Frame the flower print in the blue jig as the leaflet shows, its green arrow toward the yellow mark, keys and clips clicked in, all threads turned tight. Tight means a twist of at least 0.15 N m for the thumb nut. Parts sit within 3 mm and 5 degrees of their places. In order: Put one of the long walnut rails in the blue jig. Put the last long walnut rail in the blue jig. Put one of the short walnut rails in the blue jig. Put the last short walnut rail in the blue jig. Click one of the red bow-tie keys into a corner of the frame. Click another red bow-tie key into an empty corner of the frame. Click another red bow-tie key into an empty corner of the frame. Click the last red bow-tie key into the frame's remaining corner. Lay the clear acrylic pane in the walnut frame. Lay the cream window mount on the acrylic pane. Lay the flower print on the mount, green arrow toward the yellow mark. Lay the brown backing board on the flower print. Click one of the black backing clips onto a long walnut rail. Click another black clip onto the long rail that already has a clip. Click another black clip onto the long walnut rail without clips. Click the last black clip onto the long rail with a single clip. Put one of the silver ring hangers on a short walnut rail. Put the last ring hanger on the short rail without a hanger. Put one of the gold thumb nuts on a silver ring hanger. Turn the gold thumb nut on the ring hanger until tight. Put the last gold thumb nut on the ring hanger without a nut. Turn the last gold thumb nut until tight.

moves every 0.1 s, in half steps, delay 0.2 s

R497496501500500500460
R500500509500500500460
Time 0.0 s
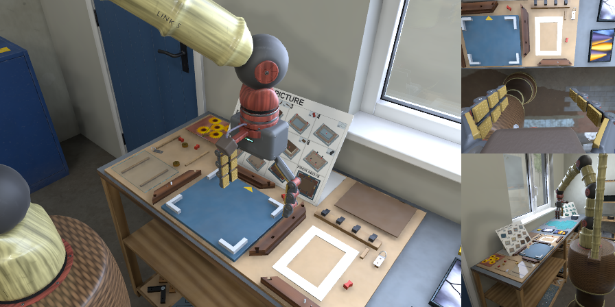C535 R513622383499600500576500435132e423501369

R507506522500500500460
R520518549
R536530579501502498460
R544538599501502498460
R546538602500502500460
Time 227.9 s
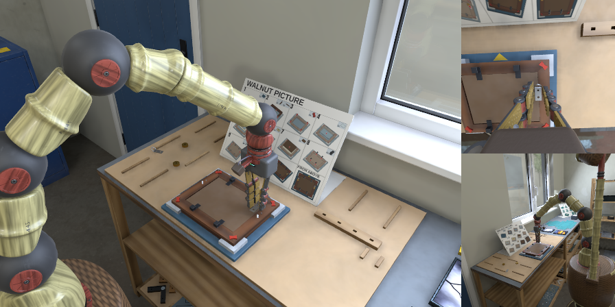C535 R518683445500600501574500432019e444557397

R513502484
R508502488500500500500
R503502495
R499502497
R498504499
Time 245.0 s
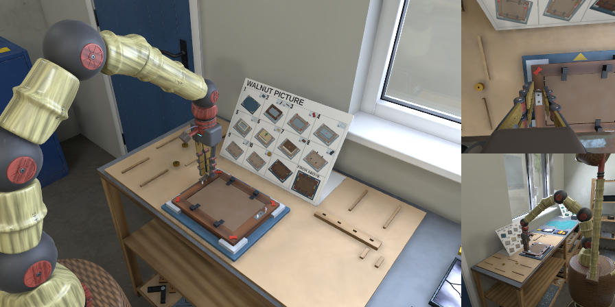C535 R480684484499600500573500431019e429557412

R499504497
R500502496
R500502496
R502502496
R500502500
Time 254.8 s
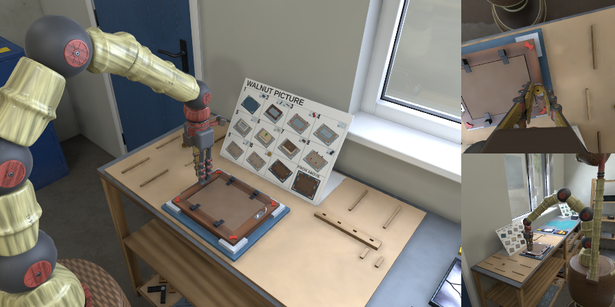C535 R475682478499600500439500579022e425554407

R501502498
hold
R501498498
R499498497
R500498496
R500498496
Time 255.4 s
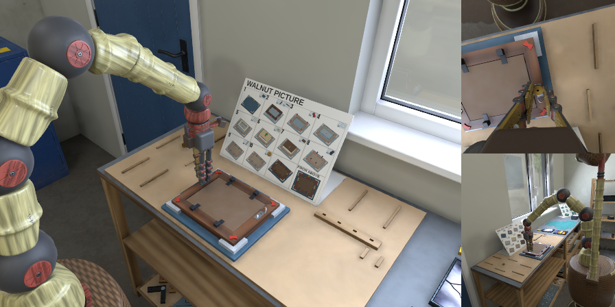C535 R476684478499600500439499579022e426554408

R502502496
R501504498
R501502498
hold
hold
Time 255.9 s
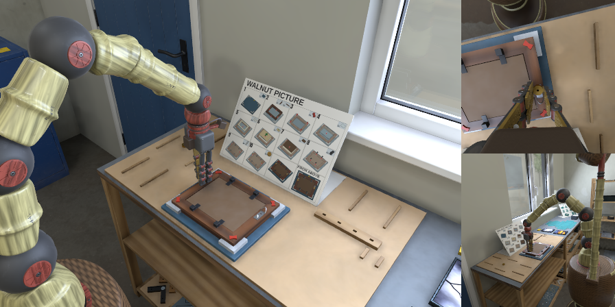C535 R476685478499600500439499579022e426555408

R501496498500546500490
R501496498500594500500
R499496497500612500500
R499496497500612500500
R499496497500612500500
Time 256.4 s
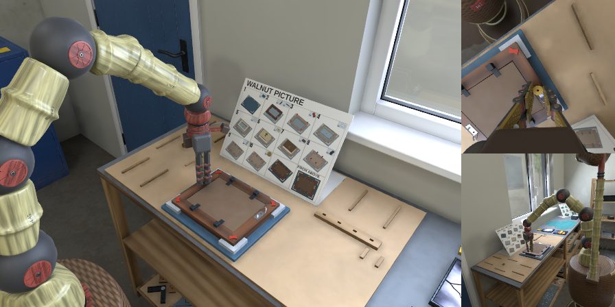C535 R476685478499600500478500598022e426555408

R499496497500612500500
R499496497500614500500
R501496498500614500500
R501496498500612500500
R501496498500612500500
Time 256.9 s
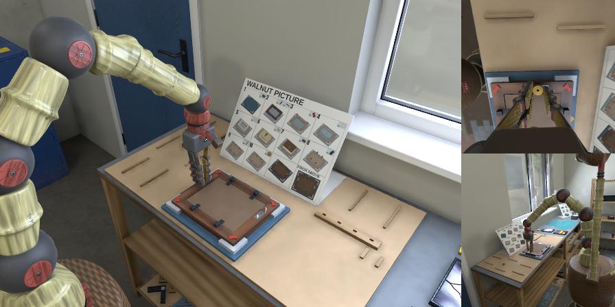C535 R476685478500600500573501568022e426555408

R501496498500614500500
R501496498500614500510
R501496498500614500507
R501496498500598500500
R501496498500520500500
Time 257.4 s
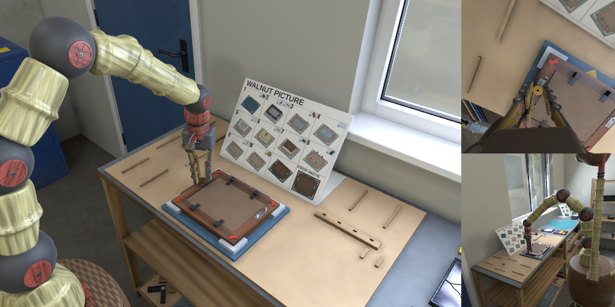C535 R476685478500600500596500470022e426555408

R501496498502436501500
R499498497502394501500
R499498497500386500500
R499496497501388498500
R501496498501388498500
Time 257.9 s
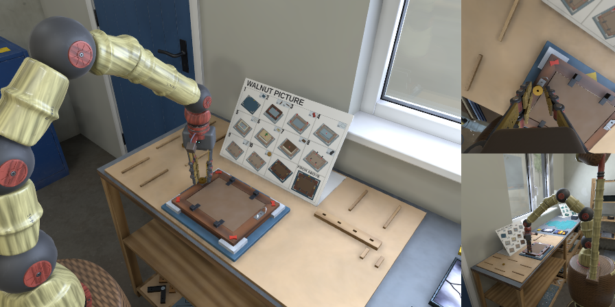C535 R476685478499600500600501494029e426555408

R499496497500386500500
R499498497500386500500
R501498498500388500500
R500496496500388500500
R499496497500388500500
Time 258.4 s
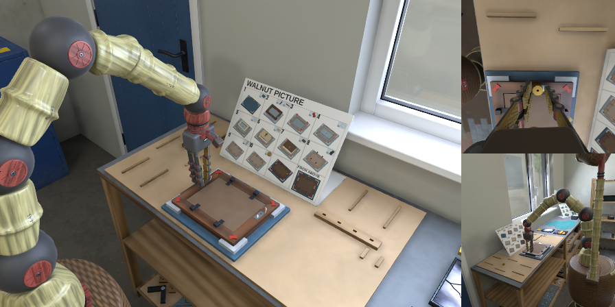C535 R476685478500600500555500584029e426555408

R499496497502388501487
R501496498502386501500
R501496498500402500500
R501498498500480500500
R499498497500564500500
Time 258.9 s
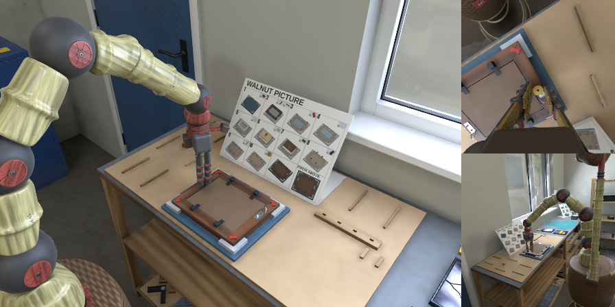C535 R476685478499600500456500590029e426555408

R502496496500606500500
R502496496500614500500
R502496496500614500500
R501496498500612500490
R499496497498612499500
